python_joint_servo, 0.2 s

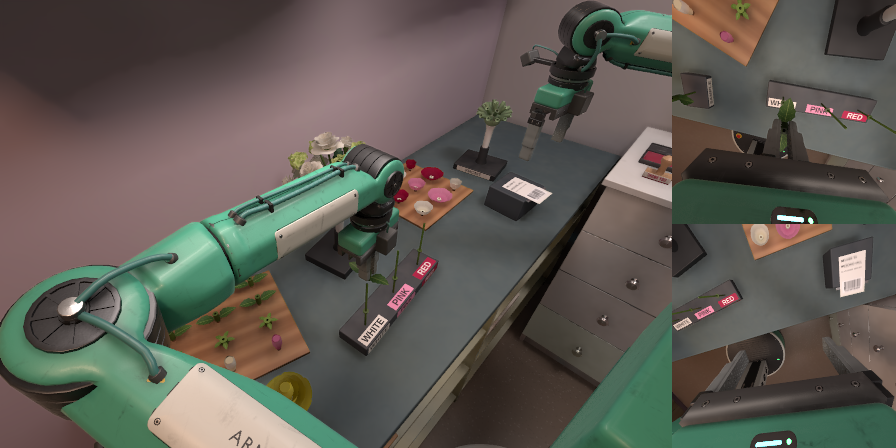R joints 147 66 -123 115 -62 100 -135, 450 -364 335, 0 0 -100, 0 -100 0, 110. L joints 108 28 -97 111 105 -85 95, 497 55 203, 0 0 -100, 24 -97 0, 10. Torso joints 509. Base. Camera 177 345 687, 62 -43 -65, -59 -80 -3
right.servo_j([2.567, 1.145, -2.147, 2.007, -1.085, 1.737, -2.354])
right.gripper.move(0.110)
left.servo_j([1.877, 0.487, -1.698, 1.931, 1.827, -1.488, 1.662])
left.gripper.move(0.010)
torso.move(0.509)
base.move(0.000, 0.000, 0.000)

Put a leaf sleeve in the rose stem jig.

left.servo_j([1.867, 0.494, -1.703, 1.935, 1.816, -1.479, 1.660])
left.gripper.move(0.009)
